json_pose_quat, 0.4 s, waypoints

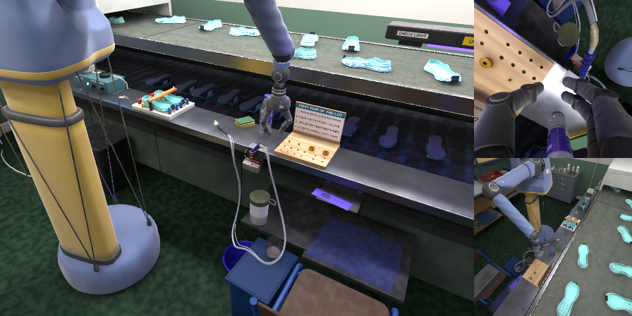R 284 -869 863, 1 1 -100, -31 95 1, 33, tips 0 -29 177, 15 27 178, -15 27 178. Base. Camera -1010 -1080 1562, 80 24 -55, 30 -95 1
{"arm": {"position": [0.284, -0.869, 0.863], "rotation": [0.004, -0.155, 0.988, 0.005], "gripper": 0.033, "thumb": [0.000, -0.029, 0.177], "index": [0.015, 0.027, 0.178], "middle": [-0.015, 0.027, 0.178]}, "base": [0.000, 0.000, 0.000]}

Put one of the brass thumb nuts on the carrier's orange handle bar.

{"arm": {"position": [0.295, -0.985, 0.848], "rotation": [0.003, -0.158, 0.987, 0.000], "thumb": [0.000, -0.028, 0.177]}}
